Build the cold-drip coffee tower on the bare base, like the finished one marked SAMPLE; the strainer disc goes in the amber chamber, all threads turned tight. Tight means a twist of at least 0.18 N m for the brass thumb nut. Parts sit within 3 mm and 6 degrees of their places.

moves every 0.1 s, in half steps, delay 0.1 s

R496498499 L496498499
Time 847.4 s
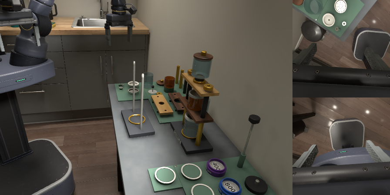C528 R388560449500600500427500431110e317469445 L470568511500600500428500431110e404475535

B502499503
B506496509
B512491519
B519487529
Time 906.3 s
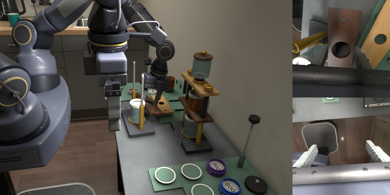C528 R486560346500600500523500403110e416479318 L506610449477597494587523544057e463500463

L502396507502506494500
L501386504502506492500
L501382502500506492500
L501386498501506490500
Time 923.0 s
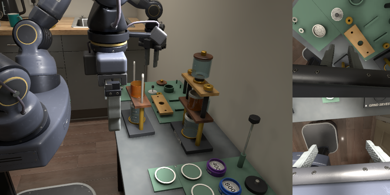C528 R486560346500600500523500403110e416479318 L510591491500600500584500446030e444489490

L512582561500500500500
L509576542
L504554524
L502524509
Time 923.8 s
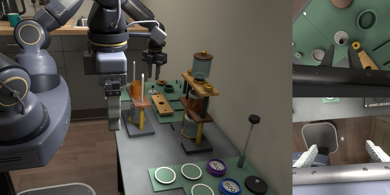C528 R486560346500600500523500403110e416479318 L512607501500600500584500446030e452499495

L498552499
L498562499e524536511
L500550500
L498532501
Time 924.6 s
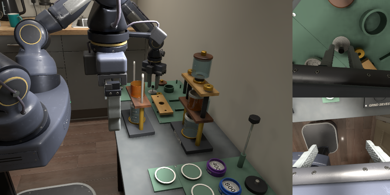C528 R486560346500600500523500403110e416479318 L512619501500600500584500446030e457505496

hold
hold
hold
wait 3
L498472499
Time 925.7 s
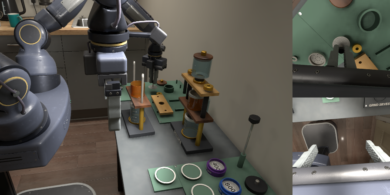C528 R486560346500600500523500403110e416479318 L513609500500600500584500446011e452499494

L514418442
L512420427
L509420415
L503426409
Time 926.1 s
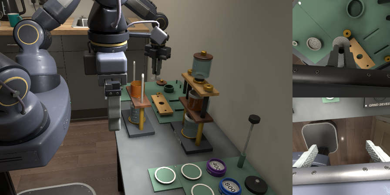C528 R486560346500600500523500403110e416479318 L515593487500600500584500446011e449491487

L497430408
L490434408
L485436406
L476438406
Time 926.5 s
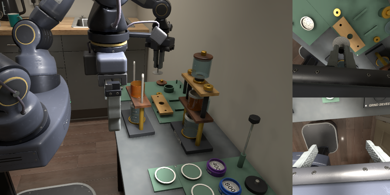C528 R486560346500600500523500403110e416479318 L514578466500600500584500446011e445485478

L470438406
L463440411
L456442413
L447444415e466476482
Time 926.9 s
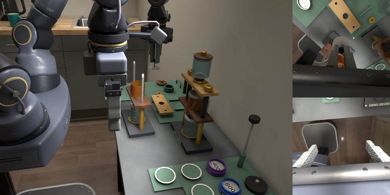C528 R486560346500600500523500403110e416479318 L509567449500600500584500446011e438479472

L444448420
L446456433
L453466452
L472482475
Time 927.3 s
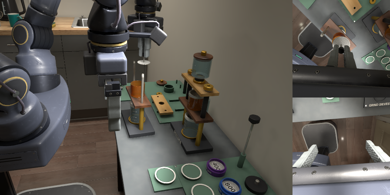C528 R486560346500600500523500403110e416479318 L498557434500600500584500446011e431475469

hold
hold
hold
L498498501
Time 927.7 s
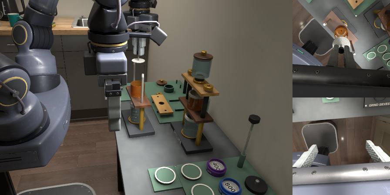C528 R486560346500600500523500403110e416479318 L496556432500600500584500446011e431475469

hold
L498514501
L498542501
L496570501
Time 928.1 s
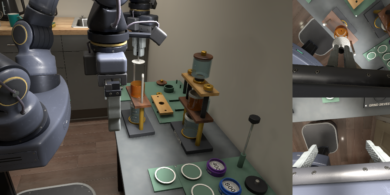C528 R486560346500600500523500403110e416479318 L496561432500600500584500446011e432475469

L496584501
L496574501
L498552501
L498532501
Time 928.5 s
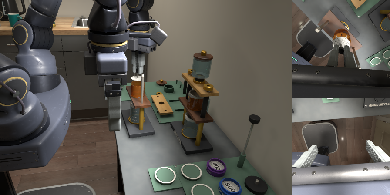C528 R486560346500600500523500403110e416479318 L496574432500600500584500446011e437478467

L498524501
L498518501
hold
hold
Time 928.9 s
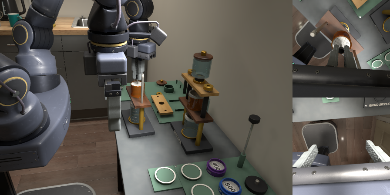C528 R486560346500600500523500403110e416479318 L495578432500600500584500446011e438478467

hold
L498524499
L498546499
L498548501
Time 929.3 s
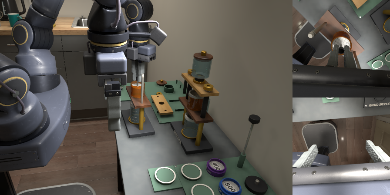C528 R486560346500600500523500403110e416479318 L495583432500600500584500446011e441480466

L498532501
L498518501
hold
hold
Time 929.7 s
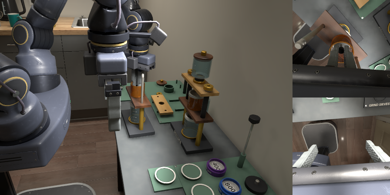C528 R486560346500600500523500403110e416479318 L496588432500600500584500446011e443481465

hold
L498500501500500500510
L498500501500500500507
hold
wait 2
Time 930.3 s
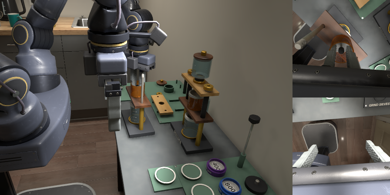C528 R486560346500600500523500403110e416479318 L496588432500600500584500446018e443481465

hold
L496480501
L496450501
L478432512500506500500
L447440533500514500500
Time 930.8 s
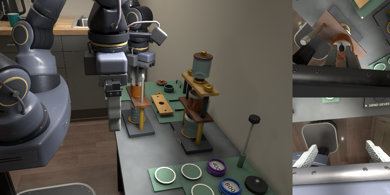C528 R486560346500600500523500403110e416479318 L495582432500600500584500446018e438478467

L422466555500522500540
L414496571500526500540
L424522580500530500540
L436536588500532500540
